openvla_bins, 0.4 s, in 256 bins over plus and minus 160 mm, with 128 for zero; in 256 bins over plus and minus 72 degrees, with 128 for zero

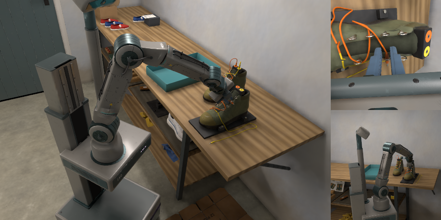R 299 -51 1162, 50 37 79, 70 -71 -11, 14. Base. Camera 820, 4 -78 -62

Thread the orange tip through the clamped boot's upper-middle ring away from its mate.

136 135 111 119 129 134 33 128 128 128
